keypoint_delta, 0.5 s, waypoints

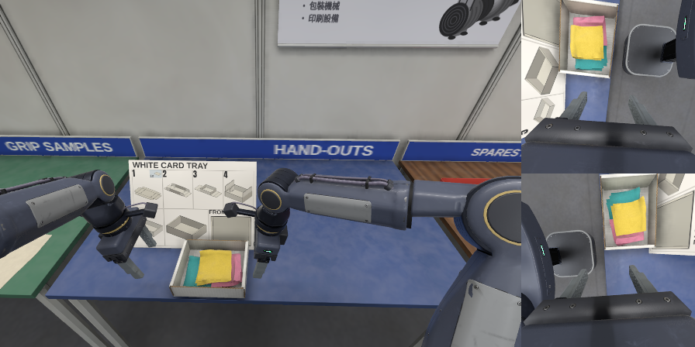R -6 524 349, -20 98 0, 0 0 100, 76. L -285 525 349, 20 98 0, 0 0 -100, 76. Base. Camera 1512, 0 61 80, 100 0 0

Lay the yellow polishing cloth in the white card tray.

R510494490504501496504501505 L491495489497500496497500505
